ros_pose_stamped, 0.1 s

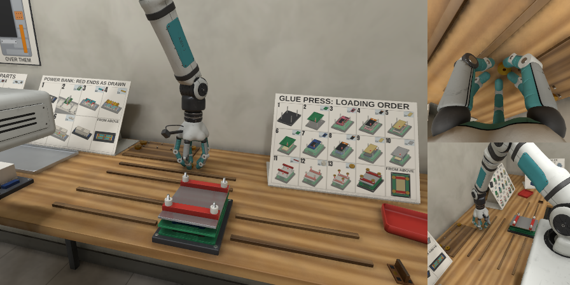R 545 -254 23, 0 0 -100, 99 -10 0, 36, tips 0 -26 147, 25 -8 146, 15 21 147, -15 21 146, -25 -8 146. Base. Camera -199 -474 361, 93 19 -32, 21 -98 4
pose: {position: {x: 0.5453, y: -0.2537, z: 0.0234}, orientation: {x: -0.743, y: -0.669, z: 0.000, w: 0.001}}
gripper: {position: 0.0361}
thumb: {thumb_x: 0.0000, thumb_y: -0.0260, thumb_z: 0.1467}
index: {index_x: 0.0252, index_y: -0.0084, index_z: 0.1464}
middle: {middle_x: 0.0154, middle_y: 0.0214, middle_z: 0.1466}
ring: {ring_x: -0.0149, ring_y: 0.0210, ring_z: 0.1462}
little: {little_x: -0.0249, little_y: -0.0082, little_z: 0.1464}
base: {forward: 0.0000, left: 0.0000, turn_left: 0.000}

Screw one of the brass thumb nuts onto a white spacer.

pose: {position: {x: 0.5466, y: -0.2505, z: 0.0200}, orientation: {x: -0.742, y: -0.670, z: -0.001, w: 0.001}}
gripper: {position: 0.0358}
thumb: {thumb_x: 0.0000, thumb_y: -0.0254, thumb_z: 0.1463}
index: {index_x: 0.0245, index_y: -0.0079, index_z: 0.1462}
middle: {middle_x: 0.0148, middle_y: 0.0206, middle_z: 0.1465}
ring: {ring_x: -0.0148, ring_y: 0.0205, ring_z: 0.1461}
little: {little_x: -0.0244, little_y: -0.0078, little_z: 0.1464}
base: {forward: -0.0001, left: 0.0001, turn_left: 0.000}
